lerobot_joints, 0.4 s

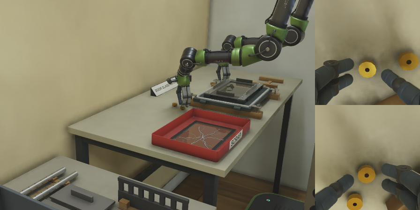R joints 1 6 78 -25 -57 -133, 534 -264 35, -6 5 -100, -77 64 8, 36, tips 0 -27 145, 12 26 147, -12 26 147. L joints 10 6 77 30 -62 122, 532 256 35, -6 5 -100, 77 -64 -8, 36, tips 0 27 146, 12 -26 147, -12 -26 147. Torso joints 815. Base. Camera -204 1729 578, 48 -81 -32, -86 -52 2
{"right_j1.pos": 1.4, "right_j2.pos": 5.6, "right_j3.pos": 78.4, "right_j4.pos": -25.3, "right_j5.pos": -57.3, "right_j6.pos": -132.8, "right_grip.pos": 28, "right_thumb_x.pos": 0.0, "right_thumb_y.pos": -26.9, "right_thumb_z.pos": 145.4, "right_index_x.pos": 11.5, "right_index_y.pos": 26.3, "right_index_z.pos": 146.6, "right_middle_x.pos": -11.5, "right_middle_y.pos": 26.0, "right_middle_z.pos": 146.7, "left_j1.pos": 9.6, "left_j2.pos": 6.3, "left_j3.pos": 77.5, "left_j4.pos": 30.0, "left_j5.pos": -62.3, "left_j6.pos": 121.6, "left_grip.pos": 29, "left_thumb_x.pos": 0.0, "left_thumb_y.pos": 27.2, "left_thumb_z.pos": 145.7, "left_index_x.pos": 11.5, "left_index_y.pos": -26.3, "left_index_z.pos": 146.7, "left_middle_x.pos": -11.5, "left_middle_y.pos": -26.4, "left_middle_z.pos": 146.9, "t1.pos": 815.2, "forward.pos": 0.0, "left.pos": 0.0, "turn_left.pos": 0.0}

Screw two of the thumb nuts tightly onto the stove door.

{"right_j1.pos": 1.4, "right_j2.pos": 6.2, "right_j3.pos": 75.1, "right_j4.pos": -26.1, "right_j5.pos": -54.7, "right_j6.pos": -131.4, "right_grip.pos": 17, "right_thumb_x.pos": 0.0, "right_thumb_y.pos": -17.8, "right_thumb_z.pos": 145.1, "right_index_x.pos": 11.5, "right_index_y.pos": 17.3, "right_index_z.pos": 146.5, "right_middle_x.pos": -11.5, "right_middle_y.pos": 17.6, "right_middle_z.pos": 146.6, "left_j1.pos": 9.6, "left_j2.pos": 6.9, "left_j3.pos": 74.1, "left_j4.pos": 30.8, "left_j5.pos": -59.8, "left_j6.pos": 119.9, "left_grip.pos": 16, "left_thumb_x.pos": 0.0, "left_thumb_y.pos": 16.5, "left_thumb_z.pos": 144.4, "left_index_x.pos": 11.5, "left_index_y.pos": -17.3, "left_index_z.pos": 145.6, "left_middle_x.pos": -11.5, "left_middle_y.pos": -16.3, "left_middle_z.pos": 145.8, "t1.pos": 815.2, "forward.pos": -0.1, "left.pos": 0.1, "turn_left.pos": 0.0}
